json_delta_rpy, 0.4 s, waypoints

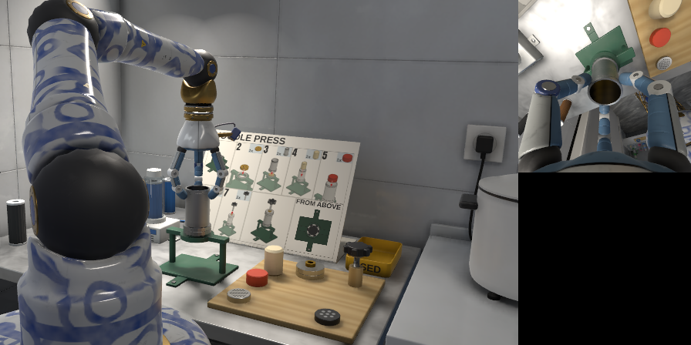R 575 176 958, 0 -1 -100, -87 -49 0, 48, tips 0 -30 146, 28 16 146, -29 17 147. Base. Camera -317 -340 1202, 90 38 -19, 40 -92 4

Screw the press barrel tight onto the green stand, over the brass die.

{"arm": {"position": {"x": -0.7, "y": 0.0, "z": -0.4}, "rotation": {"roll": 0.0, "pitch": 0.4, "yaw": 44.7}, "grip": 0.42, "thumb": {"thumb_x": 0.0, "thumb_y": -7.3, "thumb_z": 0.2}, "index": {"index_x": 5.3, "index_y": 3.4, "index_z": 0.0}, "middle": {"middle_x": -4.6, "middle_y": 3.8, "middle_z": 0.1}}, "base": {"forward": 0.1, "left": 0.1, "turn_left": 0.0}}
